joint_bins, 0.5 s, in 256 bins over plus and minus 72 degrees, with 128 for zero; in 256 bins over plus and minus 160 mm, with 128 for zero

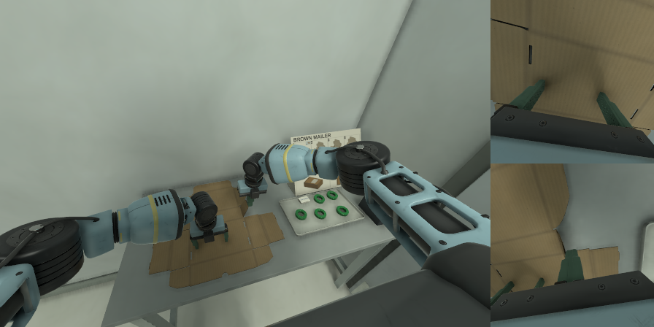R joints 100 22 -113 67 99 -62 43, 567 -155 67, 1 8 -100, 1 -100 -8, 0. L joints 88 10 -104 76 78 -70 70, 467 23 15, 0 0 -100, 0 -100 0, 100. Torso joints 490. Base. Head -15 37. Camera 131 -22 628, 77 -20 -61, -25 -97 0

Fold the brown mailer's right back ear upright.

117 125 138 120 139 141 116 0 128 128 128 128 128 128 128 231 128 128 128 128 128 128
